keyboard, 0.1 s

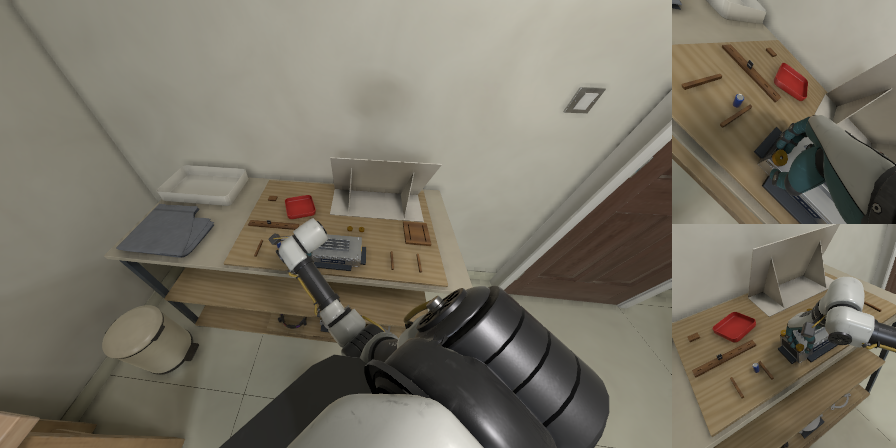R -94 641 493, -2 100 -1, -12 1 99, 31, tips 15 24 124, 24 70 125, 7 70 125, -10 40 64, -22 39 58. Base. Head -39 45. Camera 719, 0 72 70, 100 0 0

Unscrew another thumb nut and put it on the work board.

> e11
